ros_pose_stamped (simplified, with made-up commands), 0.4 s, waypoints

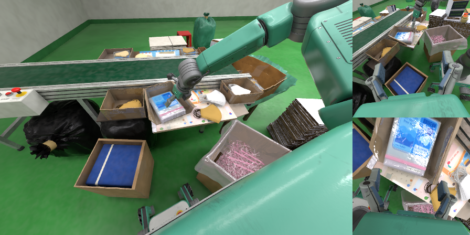R 538 -237 811, 40 3 -92, 16 -99 4, 116. L 403 303 987, 25 -88 -39, -95 -31 9, 116. Base. Head -25 50. Camera 112 -31 1233, 58 -27 -77, -42 -91 0
right_pose: {position: {x: 0.5380, y: -0.2369, z: 0.8105}, orientation: {x: 0.975, y: 0.085, z: 0.204, w: 0.001}}
right_gripper: {position: 0.1160}
left_pose: {position: {x: 0.4029, y: 0.3032, z: 0.9867}, orientation: {x: 0.689, y: -0.470, z: 0.425, w: 0.352}}
left_gripper: {position: 0.1160}
base: {forward: 0.0000, left: 0.0000, turn_left: 0.000}
head: {pan: -0.436, tilt: 0.871}

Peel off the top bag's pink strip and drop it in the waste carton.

right_pose: {position: {x: 0.5274, y: -0.2383, z: 0.7984}, orientation: {x: 0.984, y: 0.024, z: 0.176, w: -0.003}}
left_pose: {position: {x: 0.4027, y: 0.3031, z: 0.9870}, orientation: {x: 0.689, y: -0.470, z: 0.425, w: 0.351}}
base: {forward: 0.0000, left: -0.0001, turn_left: 0.000}
